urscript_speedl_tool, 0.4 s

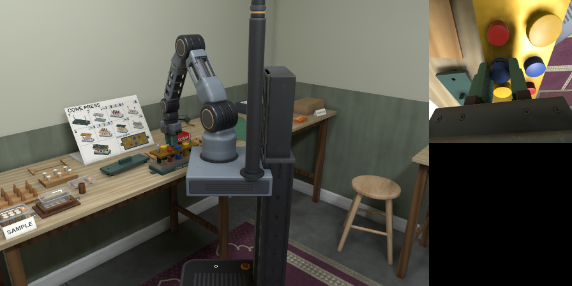R -214 616 1645, 0 100 0, 79 0 -62, 26. Base. Camera 733, 0 35 94, 100 1 0

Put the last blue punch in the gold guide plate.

speedl(in_tool([0.000, 0.000, 0.022, 0.00, 0.00, 0.00]), a=5)
rq_move(255)
set_base([0.000, 0.000, 0.000])
